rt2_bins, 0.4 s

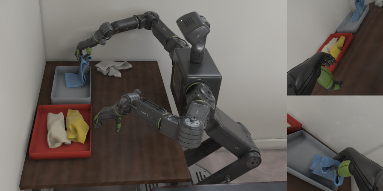R 557 -343 938, 16 0 -99, 99 -1 16, 0, tips 16 46 122, 24 58 126, 3 57 125, -13 52 122, -27 53 109. L 431 200 903, 0 -6 -100, -85 53 -3, 64, tips 15 -7 124, 21 -86 125, 4 -86 125, -13 -87 121, -28 -89 109. Base. Camera 481 1466 1935, -13 -82 -56, -99 11 6

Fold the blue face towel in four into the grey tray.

0 137 129 140 128 128 123 255 128 128 128 128 128 128 128 128 128 128 128 128 128 128 128 128 128 128 128 128 128 84 128 128 128 128 128 128 128 128 128 128 128 128 128 128 128 128 128 128
